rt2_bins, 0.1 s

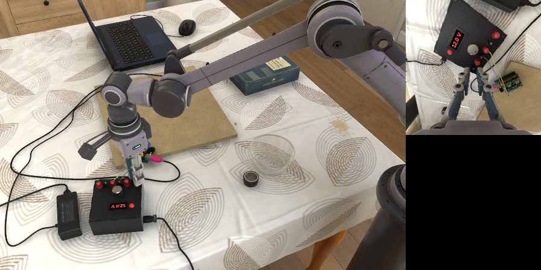R 579 107 81, -1 0 -100, 84 -55 -1, 15. Camera 242 555 715, 26 -68 -69, -93 -36 -1

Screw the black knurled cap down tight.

0 128 128 128 128 128 121 236
